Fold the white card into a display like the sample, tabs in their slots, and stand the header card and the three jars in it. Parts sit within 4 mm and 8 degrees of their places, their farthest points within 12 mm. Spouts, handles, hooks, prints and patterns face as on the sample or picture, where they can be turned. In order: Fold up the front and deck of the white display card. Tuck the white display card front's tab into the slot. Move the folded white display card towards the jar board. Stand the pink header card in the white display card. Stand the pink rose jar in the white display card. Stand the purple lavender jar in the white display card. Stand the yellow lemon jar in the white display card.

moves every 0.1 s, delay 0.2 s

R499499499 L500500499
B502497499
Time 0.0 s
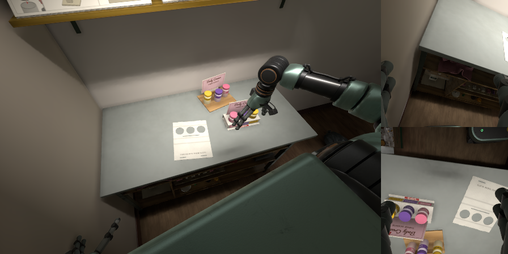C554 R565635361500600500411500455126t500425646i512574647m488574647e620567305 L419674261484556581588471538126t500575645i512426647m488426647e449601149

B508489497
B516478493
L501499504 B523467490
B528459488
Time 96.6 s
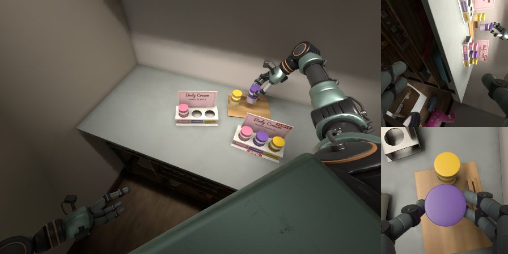C554 R581630407453587515530500595042t500470645i512530646m488529646e602585319 L448637280569547555540412525100t500559645i512442647m488442647e419614169

R462484476500513500500
R457493473500514501500
R453498473500515502500
R450499475500516501500
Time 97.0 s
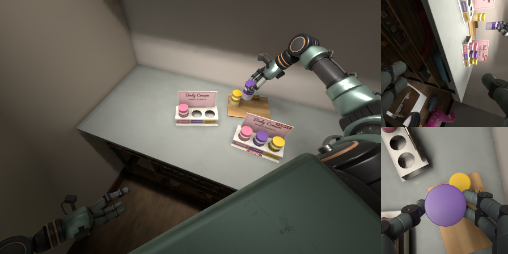C554 R566623398457587523547499588042t500470645i512530646m488529646e615576309 L448637280569547555540412525100t500559645i512442647m488442647e419614170

R448499480500516501500
R448499485500516501500
R450498491500516501500
R453498495500515500500
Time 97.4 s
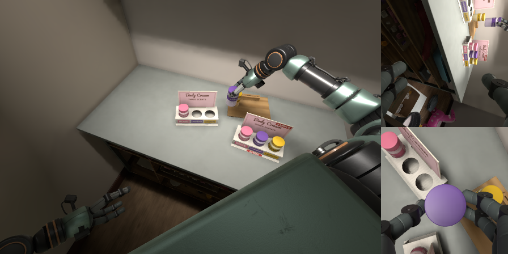C554 R544623390463587533567500575042t500470645i512530646m488528646e612585307 L448637281569547555540412525100t500559645i512442647m488442647e419614170

R453498498501514500500
R454498500501514500500
R455501500500514500500
R458512500500513500500
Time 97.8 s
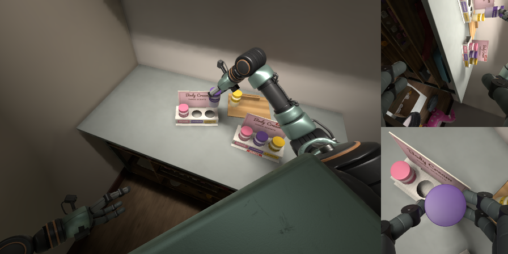C554 R527623389470587540580500560042t500470645i512530646m488528646e592606309 L448637280569547555540412525100t500559645i512442647m488442647e419614169

R467523500500510500500
R481530499
R495530499
R502523499
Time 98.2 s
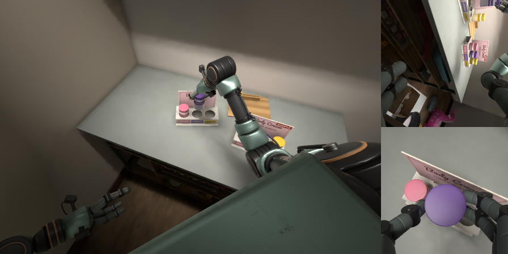C554 R511630389477587544589500546042t500470645i512530646m488528646e561619306 L448637280569547555540412525100t500559645i512442647m488442647e419614169

R502514499
hold
R500500499500501500500
hold
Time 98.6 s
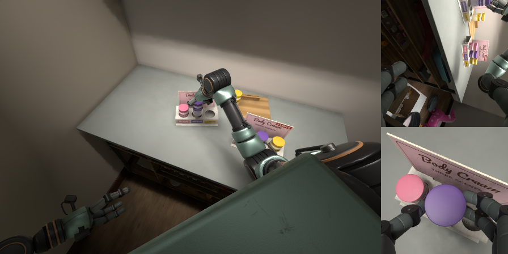C554 R510639389477587544589500546042t500470645i512530646m488528646e559622301 L448637280569547555540412525100t500559645i512442647m488442647e419614169

R500498499
hold
R500501499501500501500
R499504499
R500506498501500501500
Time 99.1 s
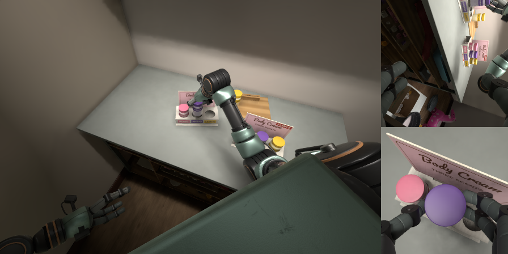C554 R510639389477587544589500545042t500470645i512530646m488528646e559623301 L448637280569547555540412525100t500559645i512442647m488442647e419614169

R500507498
R501510499
R501513500
R501516499
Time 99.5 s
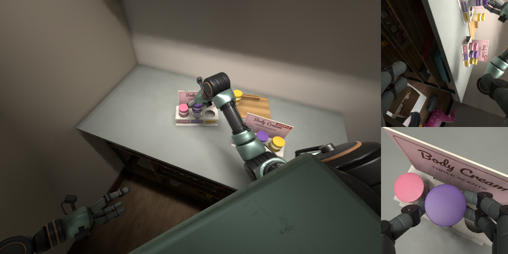C554 R510643389476586545589501545042t500470645i512530646m488528646e559624299 L448637280569547555540412525100t500559645i512442647m488442647e419614169

R500515499
R500510499
R501505499
R501501499
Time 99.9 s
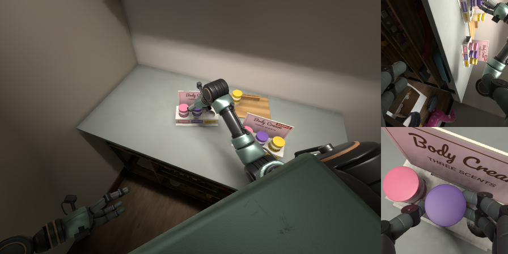C554 R510649389476586545589501545042t500470645i512530646m488528646e559624297 L448637280569547555540412525100t500559645i512442647m488442647e419614169

hold
hold
R500499499
hold
R500500499
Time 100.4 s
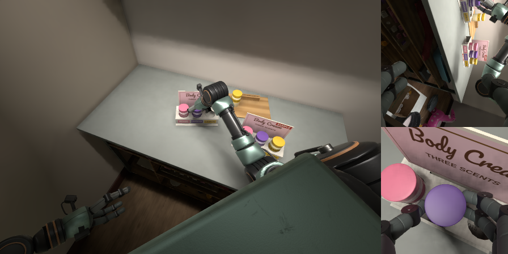C554 R510651389476586545589501545042t500470645i512530646m488528646e559625296 L448637281569547555540412525100t500559645i512442647m488442647e419614170

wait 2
R501501500t500515496i500487497m500489498
Rt500505499i500496499m500497499
Rt500499500i500501500m500501500
Rt500498500i500502500m500502500
Rt500497500i500503500m500503500
R500500499t500496500i500504500m500505500
R501495498t500495500m500505500
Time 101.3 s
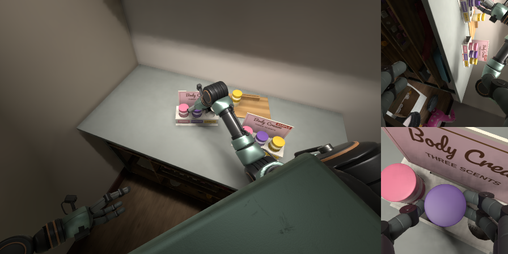C554 R510651390476586545589501545047t500467645i512532646m488531646e559625296 L448637281569547555540412525100t500559645i512442647m488442647e419614170

R501489497t500497500
R503480496
R507474496
R521478497500503500500
